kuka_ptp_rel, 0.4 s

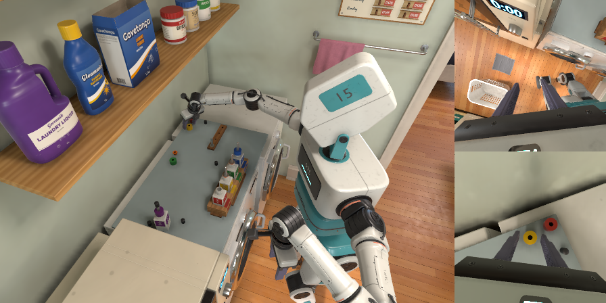R joints 90 54 -109 36 -92 61 -135, 578 -689 45, 22 -36 -91, -85 -53 0, 58. L joints 122 67 -92 124 -64 105 -120, 326 278 239, 0 0 -100, 0 -100 0, 60. Torso joints 361. Base. Camera 517 631 1121, -9 -70 -71, -99 14 -1

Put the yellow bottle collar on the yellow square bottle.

R: PTP_REL {A1 -1.79, A2 -0.57, A3 0.28, A4 -1.13, A5 0.59, A6 -1.34, A7 -0.23}
